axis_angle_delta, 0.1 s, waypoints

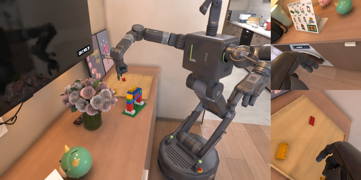R 464 -363 186, 2 8 -100, -65 -76 -7, 46, tips 15 5 122, 15 89 123, 7 43 74, -10 41 66, -21 40 59. L 360 419 326, 0 -1 -100, -100 0 0, 77, tips 15 0 124, 24 -93 126, 6 -93 125, -10 -40 66, -21 -39 60. Base. Camera 983 671 692, -47 -75 -47, -84 54 0

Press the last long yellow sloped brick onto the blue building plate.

right position: 0.4 -4.9 -3.1; rotation: -0.19 0.02 0.98 7.6; gripper: 4.6; thumb: 0.1 0.0 0.0; index: 0.0 0.0 0.0; middle: 0.0 0.0 0.0; ring: 0.0 0.0 0.0; little: 0.0 -0.1 0.1
left position: 0.0 0.1 0.0; rotation: 0.49 -0.04 -0.87 0.7; gripper: 7.8; thumb: -0.1 0.1 0.0; index: 0.0 -0.1 0.0; middle: 0.0 0.0 0.0; ring: 0.0 0.0 -0.1; little: 0.0 0.0 0.0
base: 0.0 0.0 0.0
